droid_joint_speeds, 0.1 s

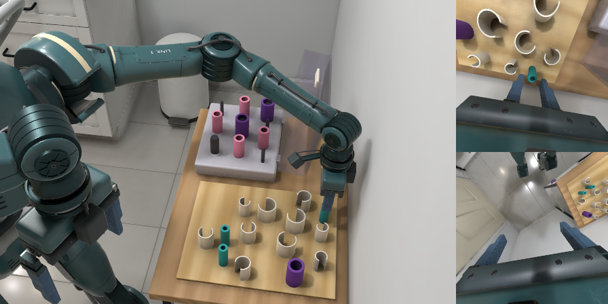R joints 141 26 -109 89 -45 98 -122, 404 -103 443, 0 0 -100, 0 100 0, 110. L joints 83 51 -94 60 91 -80 31, 551 435 90, -1 0 -100, -38 92 1, 33. Torso joints 402. Base. Camera 765 -342 1040, -36 59 -72, 86 52 0

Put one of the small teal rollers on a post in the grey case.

[0.02, -0.02, 0.01, -0.07, 0.02, 0.05, -0.02, 0.00, 0.09, -0.03, -0.24, -0.07, 0.14, 0.12, -0.04, 0.70, -0.022, 0.000, 0.000, 0.00]
